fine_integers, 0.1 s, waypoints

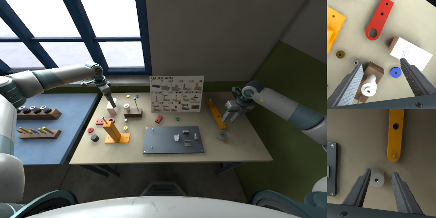R 533 -420 141, 0 0 -100, 2 -100 0, 46. L 677 378 160, -1 0 -100, 76 65 -1, 82. Base. Head 0 50. Camera 133 0 737, 64 0 -77, 0 -100 0
53288,-42032,14105,31396,295,-41,4561,67691,37806,15988,-13190,-28452,107,8163,0,0,0,7,8714

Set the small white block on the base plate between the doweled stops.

53221,-42001,14055,31391,430,-36,4561,69836,39407,15216,-8794,-30155,2,8162,23,18,-3,-4,8713
